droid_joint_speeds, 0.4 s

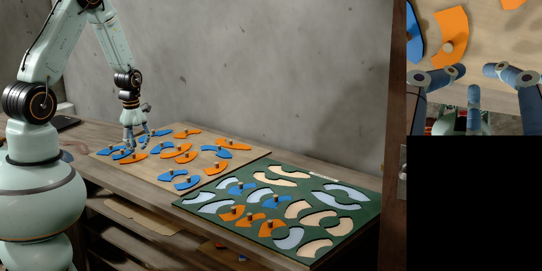R joints -8 31 125 -3 19 116, 387 55 81, 1 0 -100, -28 -96 0, 26, tips 0 -21 146, 18 10 146, -19 10 147. Torso joints 313. Base. Camera -696 -1478 817, 63 69 -36, 72 -69 -6

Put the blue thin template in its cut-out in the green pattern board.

[-0.50, 0.14, -0.27, -0.12, 0.15, 0.72, 0.81, 0.000, 0.000, 0.000, 0.000, 0.000, 0.000, 0.000, 0.000, 0.000, 0.000, 0.000, 0.000, 0.000]
